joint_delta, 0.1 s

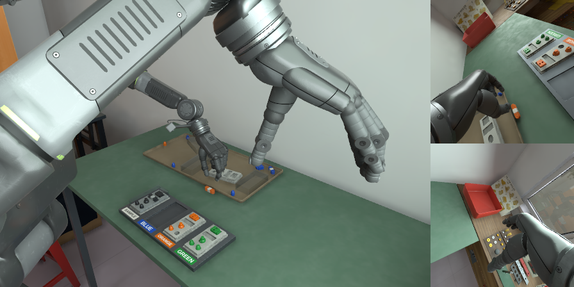R joints 119 32 -79 75 -101 92 -138, 580 -179 472, 0 0 -100, 100 0 0, 96, tips 15 -12 123, 21 106 124, 4 106 125, -13 107 122, -28 104 102. L joints 81 95 -100 113 103 -33 -30, 366 397 81, -1 -4 -100, -81 58 -2, 17, tips 15 -24 125, 15 -70 125, 7 -43 74, -10 -40 66, -22 -39 59. Torso joints 254. Base. Camera 529 -522 661, -14 88 -45, 99 14 -3

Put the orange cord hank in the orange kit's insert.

R500501500500500500500500 L491490497453527504443499t500500499i500500500m500500500r500500500l500500500 B500500500
